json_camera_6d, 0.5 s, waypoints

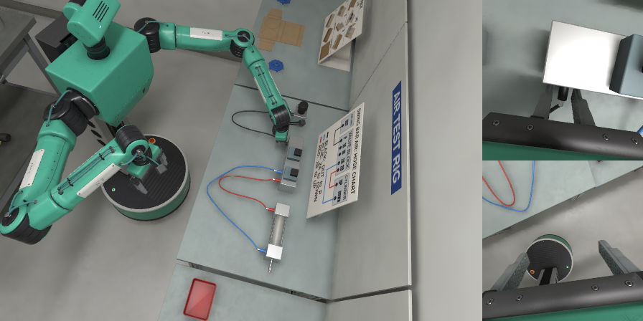R -294 52 1047, 5 51 86, -45 78 -43, 110. L 210 -89 1506, 21 50 84, -23 86 -46, 29. Base. Camera 2177, 7 -46 -89
{"right": {"position": [-0.294, 0.052, 1.047], "rotation": [0.889, 0.368, -0.271, -0.454, 0.778, -0.433], "gripper": 0.110}, "left": {"position": [0.210, -0.089, 1.506], "rotation": [0.952, 0.095, -0.291, -0.227, 0.858, -0.461], "gripper": 0.029}, "base": [0.000, 0.000, 0.000]}

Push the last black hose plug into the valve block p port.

{"right": {"position": [-0.294, 0.052, 1.047], "rotation": [0.889, 0.368, -0.271, -0.454, 0.778, -0.433], "gripper": 0.110}, "left": {"position": [0.167, -0.126, 1.459], "rotation": [0.952, 0.093, -0.291, -0.225, 0.858, -0.461], "gripper": 0.029}, "base": [0.000, 0.000, 0.000]}
